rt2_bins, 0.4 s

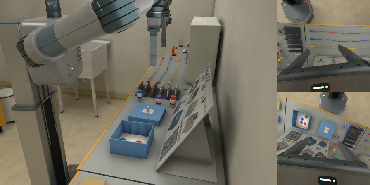R 509 -117 291, 0 0 -100, 0 100 0, 128. L 561 449 241, 0 0 -100, 0 100 0, 128. Base. Camera 526 -1034 539, -8 91 -40, 100 8 -1

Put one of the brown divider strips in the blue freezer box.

0 128 128 128 128 128 128 0 128 128 128 128 128 128 0 132 190 128
